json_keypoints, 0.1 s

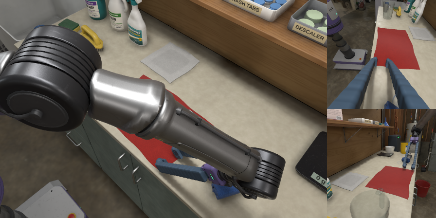R 597 -466 37, 4 64 -77, 100 -7 0, 46. Camera 277 -747 882, 43 42 -80, 69 -72 -1
{"arm": {"points": [592.2, -542.0, 129.4, 564.4, -463.4, 37.0, 630.0, -468.0, 36.8]}}

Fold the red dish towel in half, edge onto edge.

{"arm": {"points": [592.0, -542.2, 120.4, 565.0, -463.3, 28.1, 630.6, -467.9, 28.4]}}
